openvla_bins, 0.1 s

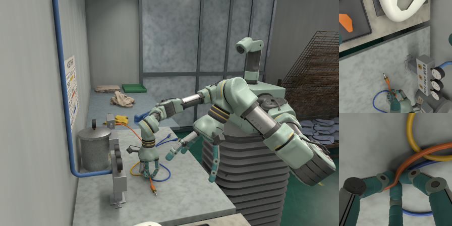R -96 285 1075, -2 96 29, 66 -20 72, 6, tips 0 -9 147, 10 6 147, -9 6 147. L 57 143 699, -51 85 15, -68 -29 -67, 142, tips 0 82 147, 71 -41 147, -71 -41 147. Base. Camera 608, 3 -96 -29

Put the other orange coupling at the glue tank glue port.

128 128 128 128 128 128 12 128 128 128 128 128 128 128 128 128 128 128 128 128 128 128 255 128 128 128 128 128 128 128 128 128 128 128 128
